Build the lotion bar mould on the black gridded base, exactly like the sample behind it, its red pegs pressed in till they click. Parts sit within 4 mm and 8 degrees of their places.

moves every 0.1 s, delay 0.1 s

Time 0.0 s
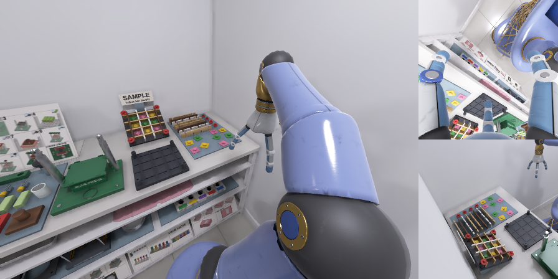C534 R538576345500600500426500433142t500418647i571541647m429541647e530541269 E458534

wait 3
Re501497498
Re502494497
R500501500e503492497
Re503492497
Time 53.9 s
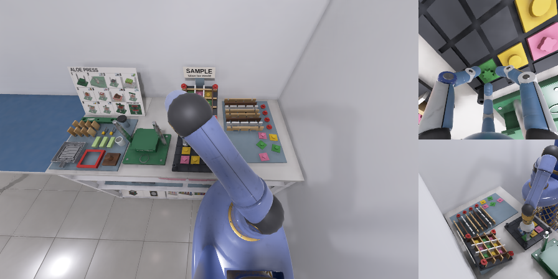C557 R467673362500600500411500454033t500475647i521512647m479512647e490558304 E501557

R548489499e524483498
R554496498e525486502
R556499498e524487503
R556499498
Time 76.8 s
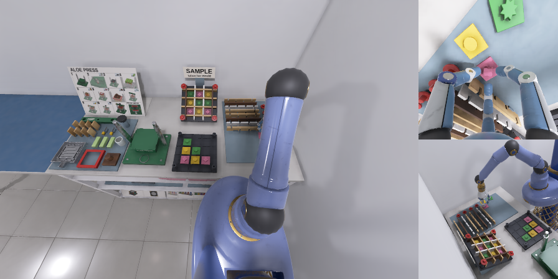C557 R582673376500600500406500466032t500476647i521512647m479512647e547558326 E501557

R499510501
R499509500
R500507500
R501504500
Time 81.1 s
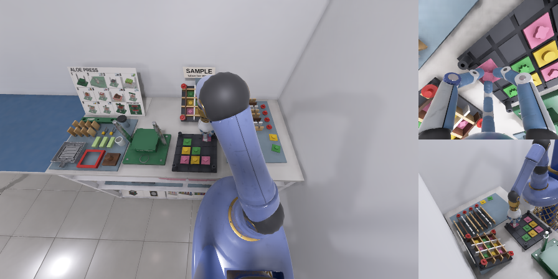C557 R492666363501600500407500464019t500483646i516509646m485508647e505549305 E501557

R475520496
R488518499
R496512500
R500506500
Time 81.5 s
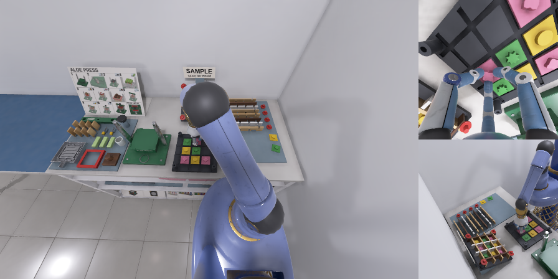C557 R480673361501600499407500463019t500483646i517509646m485509647e497554307 E501557

hold
hold
R500499500
hold
hold
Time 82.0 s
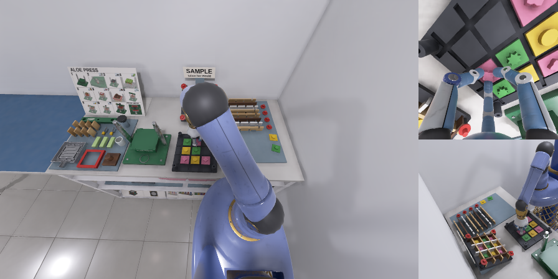C557 R480675361500600500407500464019t500483646i517509646m485509647e497555307 E501557

hold
R500500501500501500500
R499501501500502500500
R499502501
R500502500
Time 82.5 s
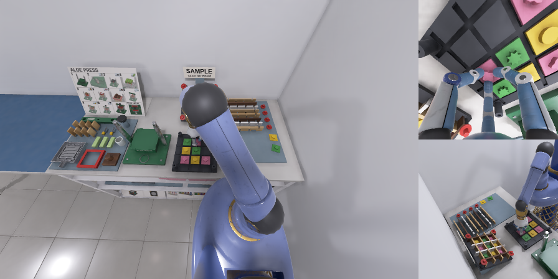C557 R480675362500600500406500465019t500483646i517509646m485509647e497555308 E501557

hold
R500501500
hold
hold
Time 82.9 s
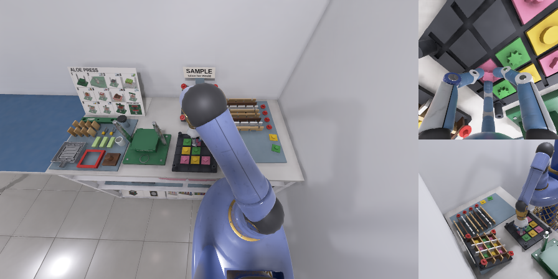C557 R480676362500600500406500465019t500483646i517509646m485509647e497555308 E501557

hold
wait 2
Rt500502499i497498499m503498499
Rt500499500i499500500m501500500
Ri501500500m499501500
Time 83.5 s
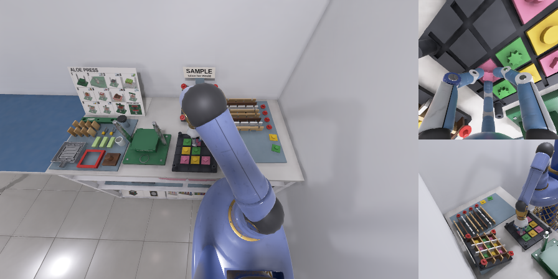C557 R480676362500600500406500465020t500482646i517509646m485509647e497555308 E501557

Rt500499500i501501500m499501500
Rt500498500i502501500m498501500
Rt500497500i502501500m497501500
Rt500495500i504502500m495503500
Ri502502500
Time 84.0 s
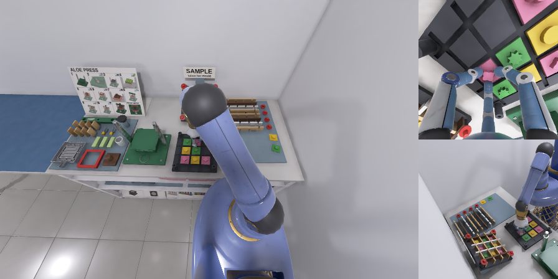C557 R480676362500600500406500465025t500479647i519510647m483510647e497555308 E501557

hold
hold
R501497500
R502491500
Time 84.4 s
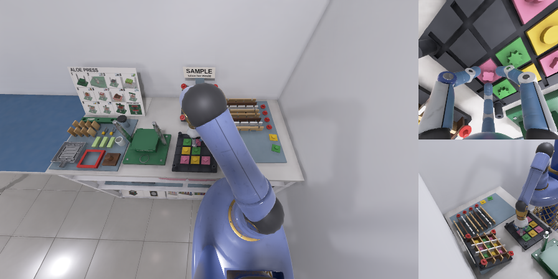C557 R480676362500600500406500465033t500476647i521512647m479512647e497555308 E501557

R508484499
R519479498
R533481497
R545489496500501500500
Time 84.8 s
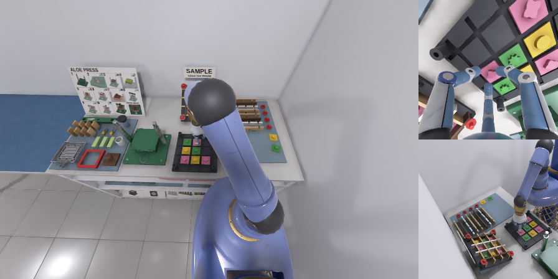C557 R486669361500600500406500465033t500476647i521512647m479513647e501551305 E501557

R551496496e521489498
R553498496499502499500
R553499496499502499500
R554500496500502500500
